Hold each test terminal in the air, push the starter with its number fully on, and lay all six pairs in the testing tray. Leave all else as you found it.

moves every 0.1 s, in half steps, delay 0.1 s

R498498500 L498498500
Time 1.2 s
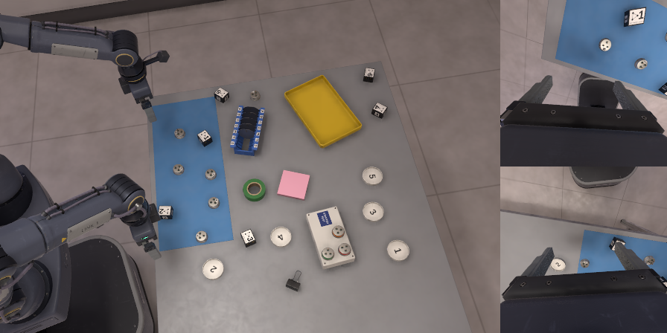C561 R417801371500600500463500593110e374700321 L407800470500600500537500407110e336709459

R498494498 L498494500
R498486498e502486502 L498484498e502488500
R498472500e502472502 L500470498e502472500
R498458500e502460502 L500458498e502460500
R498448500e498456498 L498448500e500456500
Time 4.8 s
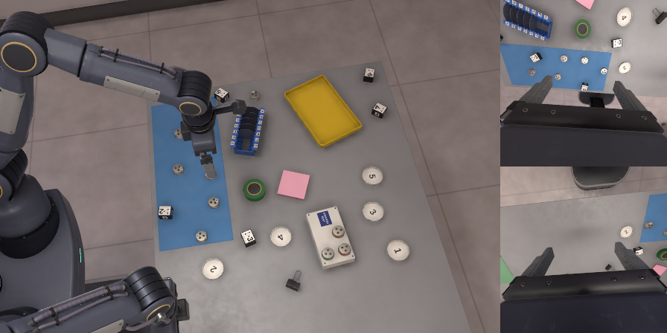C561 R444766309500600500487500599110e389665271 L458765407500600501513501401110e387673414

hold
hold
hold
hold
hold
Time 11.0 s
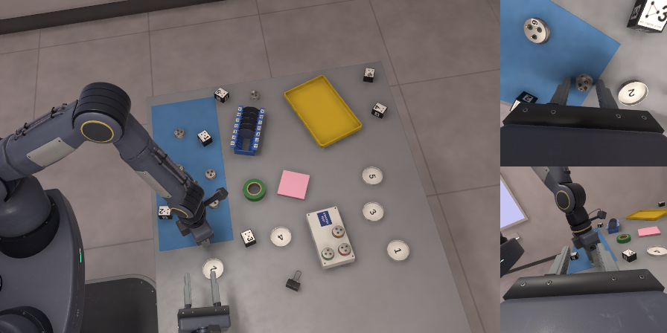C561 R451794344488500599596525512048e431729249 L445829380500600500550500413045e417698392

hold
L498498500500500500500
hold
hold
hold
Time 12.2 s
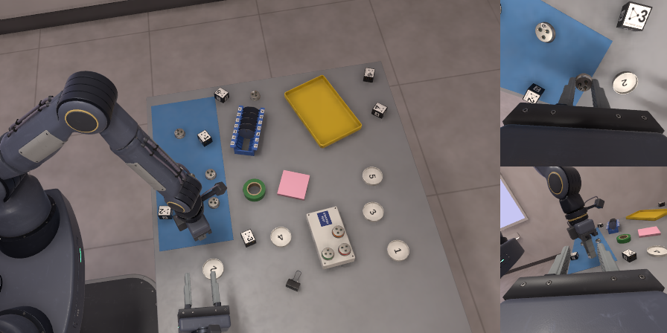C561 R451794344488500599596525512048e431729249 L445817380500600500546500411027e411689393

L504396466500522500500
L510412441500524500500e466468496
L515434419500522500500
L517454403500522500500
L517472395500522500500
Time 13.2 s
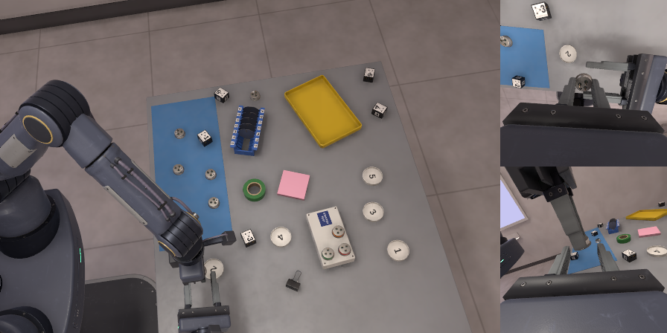C561 R451794344488500599596525512048e431729250 L451791343500600501513501401027e403682380

hold
hold
L498498502
R498498502500500500470
hold
hold
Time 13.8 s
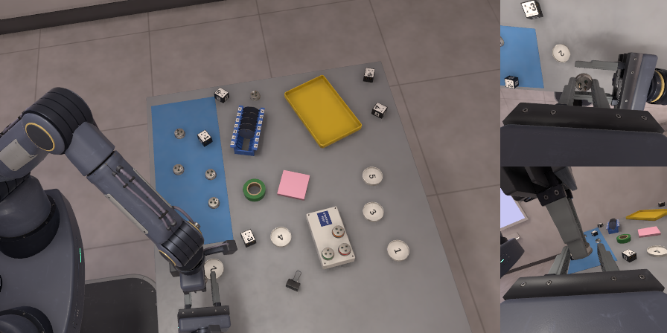C561 R451794344488500599596525512048e431729249 L451791339500600500513500401027e404683378

hold
hold
hold
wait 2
B502501500
B507505500
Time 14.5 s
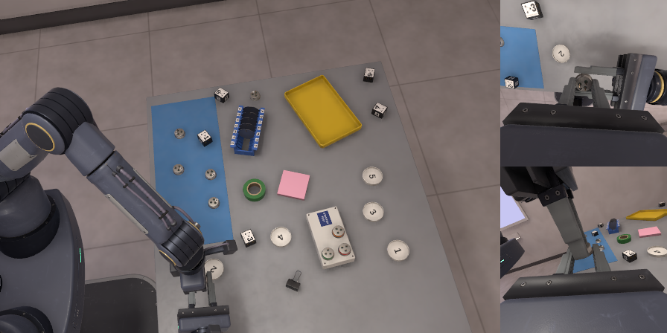C561 R451793344487500599596525512031e431729250 L451791339500600500513500401027e404683378

B515510500
B524516500
L500500504500500500500 B531522501
B537526501
B544530501
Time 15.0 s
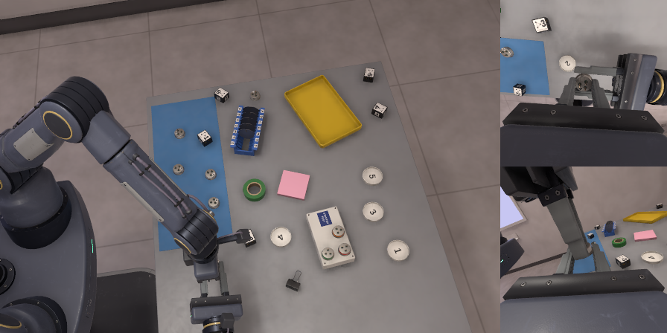C561 R457793350487500599596525512031e440730257 L458791345500600500513500401027e413683385

B549533500
R500500500 B554537500
B556539501
B559541502
B559540501
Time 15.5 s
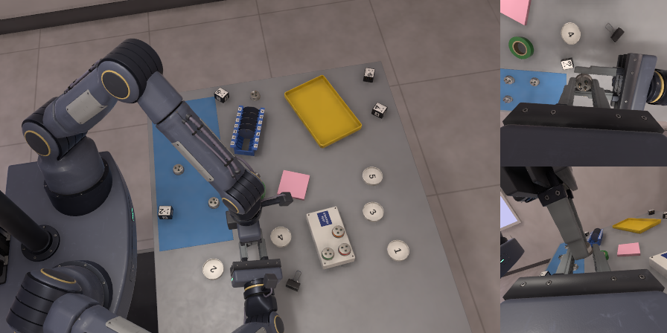C561 R483793372487499599596525513031e463730278 L483792368500600500513500401027e436683406

B559540501
B557539501
B552536501
B550534501
B545531501
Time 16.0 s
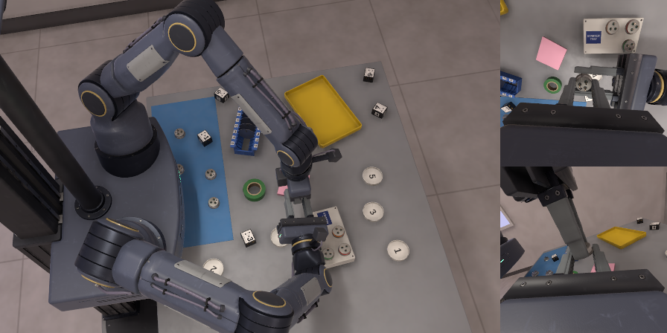C561 R507794395487500599596525513031e491729303 L508792391500600500513500401027e463683431

B539527501
B531522500
B524516500
B516511500
B508506500
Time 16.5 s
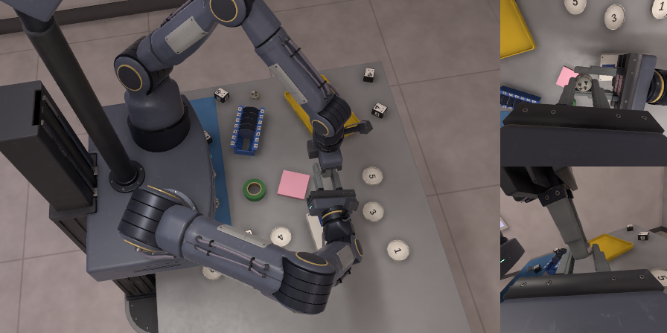C561 R526794413487500599596525513031e508729318 L527792408500600500514500401027e480683446

hold
hold
hold
hold
hold
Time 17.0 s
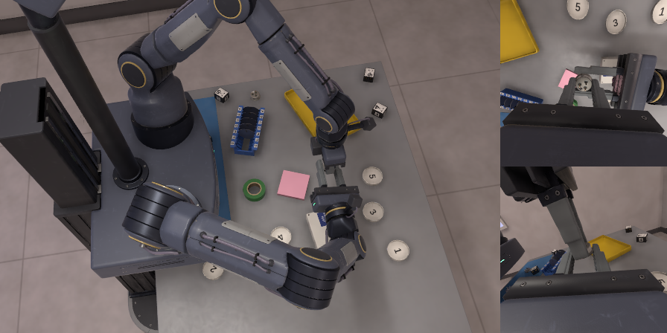C561 R528793415487500599596525513031e510729320 L529791410501600500514500401027e482683448

hold
L498498502500500500512
hold
hold
R496498502
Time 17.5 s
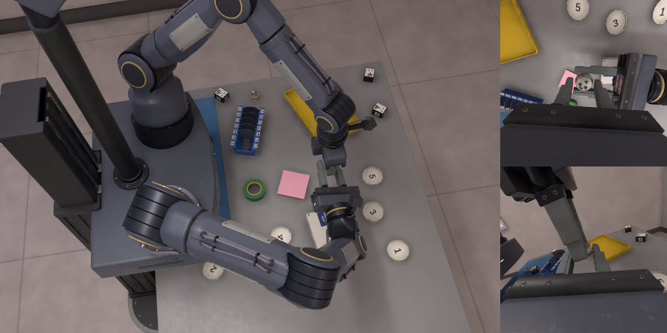C561 R529794415487500599596525513031e510729320 L529792410500600500514500401039e482683448

hold
L498476502
L498448504500498500512
L516442527500490500500
L538464564500478500500
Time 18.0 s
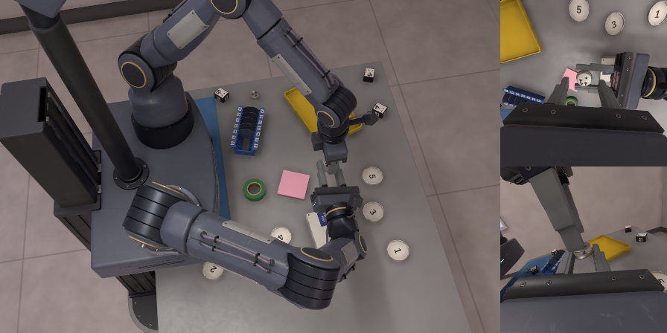C561 R529794415487500599596525513031e510729320 L530785411500600500515500401051e480681449

L554492589500472500500
L556510592500470500500
L556524592500470500500
L556534588500470500500
L556540586500470500500
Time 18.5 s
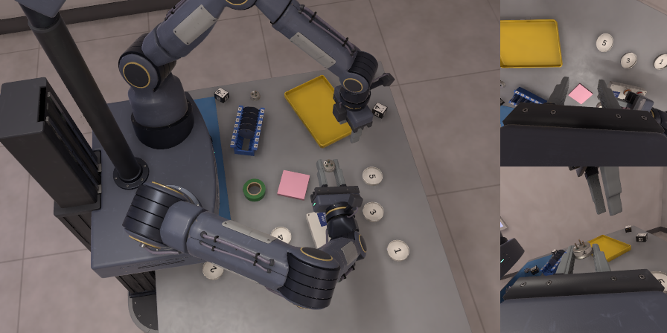C561 R529794415487500599596525513031e510729320 L545786433500600500539500408051e483683458

L554544589500470498500
L554544587500472498500
L554542587500472498500
L554544587500470500500
L552546583500470500500
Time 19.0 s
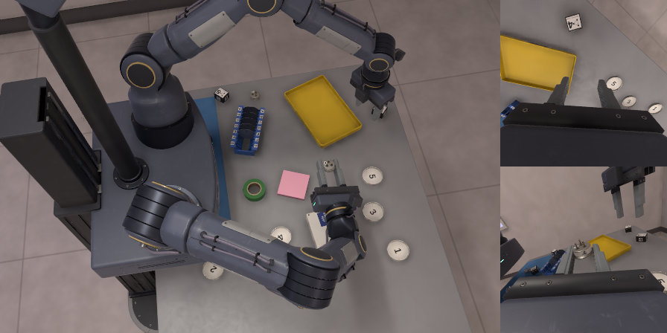C561 R529794415487500599596525513031e510729320 L560798456500600500563500422051e493696465

L549554579500470498500
L545564571500472498500
L536566558500474500500
L523558539500480500500
L511536519500488498500
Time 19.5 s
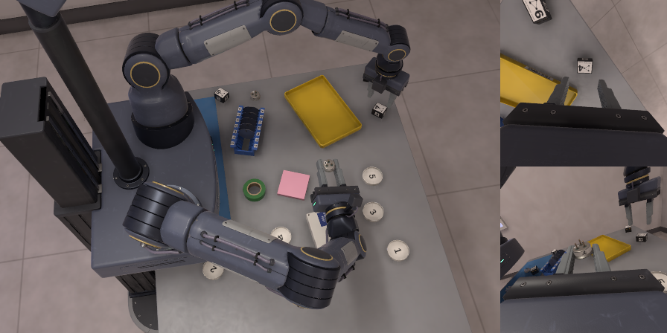C561 R529794415487500599596525513031e510729320 L572813474499600499580500441051e502717471

L503514508
hold
hold
L498522498
L496544498
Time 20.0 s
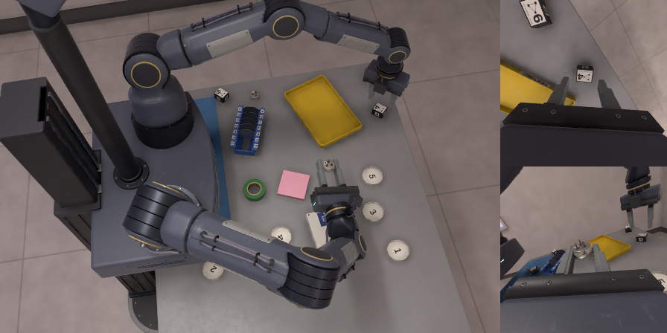C561 R528794415487500599596525513031e510729320 L573817475500600499582500443051e503722472

L496552500502500500500
L498546500
L500532500
L498520500
hold
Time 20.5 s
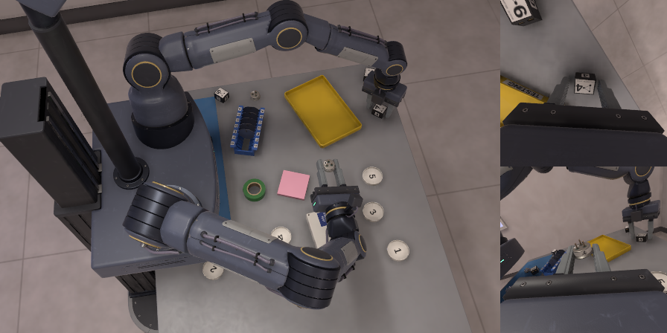C561 R529794415487500599596525513031e510729320 L573829475500600500582500443051e505731471

L498500500
hold
L498498500500500500467
hold
hold
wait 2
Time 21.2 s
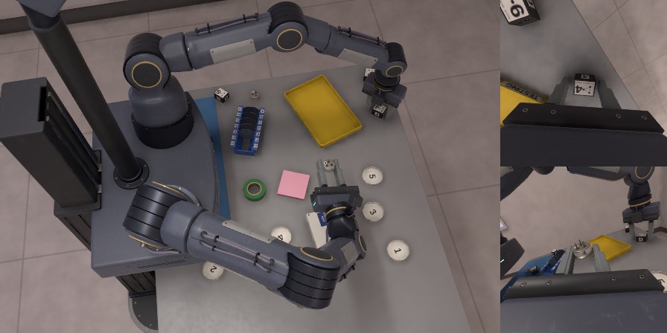C561 R529794415487500599596525513031e510729320 L573829475500600500582500443045e505732471

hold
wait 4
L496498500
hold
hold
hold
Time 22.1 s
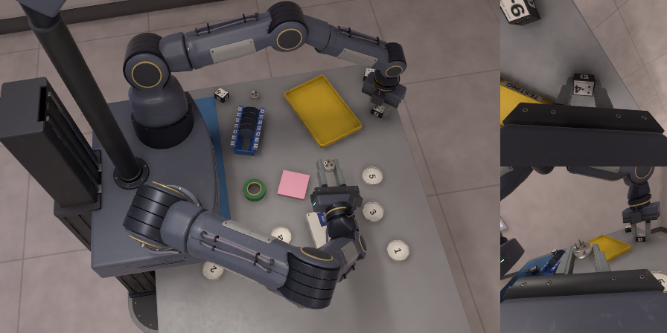C561 R529794415487500599596525513031e510729320 L573829475500600500582500443034e505731471

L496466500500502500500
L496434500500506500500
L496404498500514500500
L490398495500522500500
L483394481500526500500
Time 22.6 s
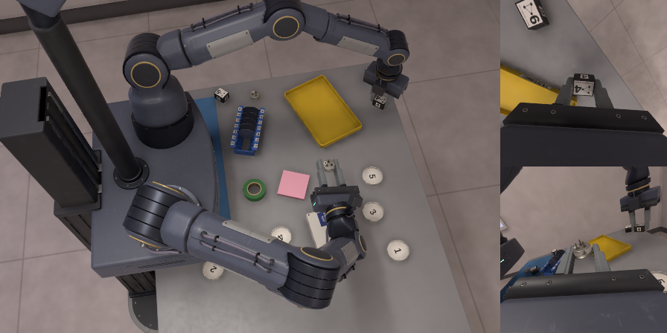C561 R529794415487500599596525513031e510729320 L573815475500600500578500438035e503722472

L473402464500526500500
L462414444500526500500
L449432431500526502500
L442450420500526502500
L440460412500526500500
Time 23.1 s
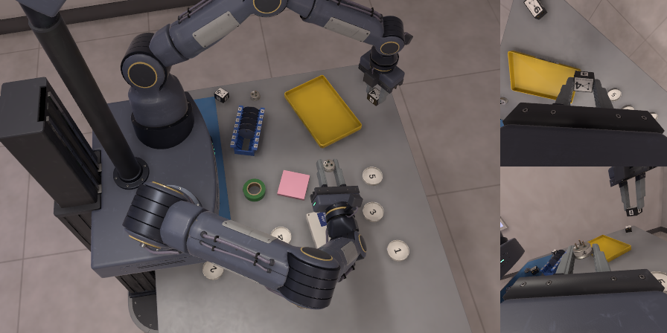C561 R529794415487500599596525513031e510729320 L565794464501600500563500422034e495700469

L438468412500526500500e469452480
L438468412498526500500e469456480
L436468412498528502500e468460474
L438470412500526500500e472466470
L438476410500526500500
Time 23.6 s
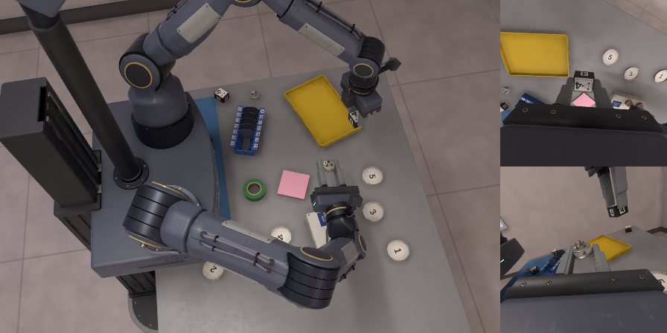C561 R529794415487500599596525513031e510729320 L549785441501600500542500409034e485685462

L436482408500526500500
L438492412500526500500
L442502418500524500500
L451506433500520500500
L467506454500514500500
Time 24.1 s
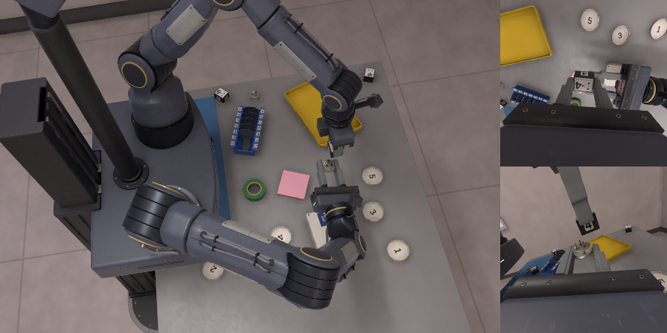C561 R529794415487500599596525513031e510729320 L532782416501600500518500402034e478679453

L482502477
hold
hold
hold
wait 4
L498498500502500504500
